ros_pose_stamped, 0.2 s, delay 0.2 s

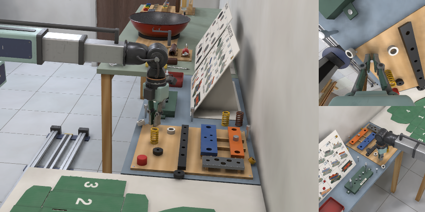R 720 47 841, 0 0 -100, 86 -51 0, 9. Camera 813 -1337 1487, -5 92 -39, 100 7 4
pose: {position: {x: 0.7202, y: 0.0468, z: 0.8406}, orientation: {x: 0.869, y: 0.494, z: 0.000, w: 0.001}}
gripper: {position: 0.0085}

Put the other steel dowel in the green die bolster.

pose: {position: {x: 0.7179, y: 0.0501, z: 0.8625}, orientation: {x: 0.868, y: 0.496, z: 0.000, w: 0.001}}
gripper: {position: 0.0000}
